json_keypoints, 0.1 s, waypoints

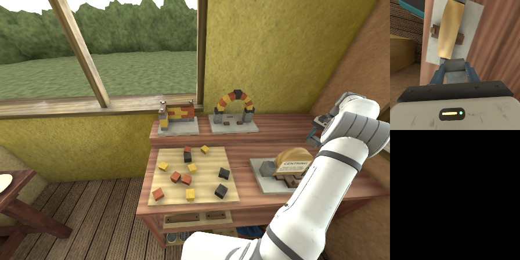R 601 -383 258, -4 14 -99, 87 50 4, 48. Base. Head 8 39. Camera 9 161 753, 77 10 -63, 13 -99 0
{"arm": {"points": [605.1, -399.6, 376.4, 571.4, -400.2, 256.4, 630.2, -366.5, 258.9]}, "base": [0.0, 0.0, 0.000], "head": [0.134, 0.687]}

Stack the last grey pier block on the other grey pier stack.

{"arm": {"points": [579.8, -460.1, 305.8, 547.4, -450.0, 186.9, 604.8, -433.0, 187.8]}, "base": [0.2, 0.0, 0.000], "head": [0.142, 0.687]}
